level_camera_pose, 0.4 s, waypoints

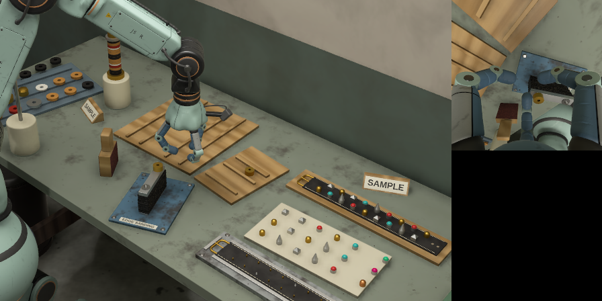R -68 1030 1423, -2 100 0, -53 -1 -84, 36, tips 0 -26 132, 23 13 132, -22 13 132. Base. Camera 1133, 1 58 81, 100 -2 0
R483757606498600500447499416036t500500500i500500500m500500500 B500500500

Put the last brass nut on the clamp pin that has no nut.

R513766616499600500493500400036t500499500i501500499m500501500
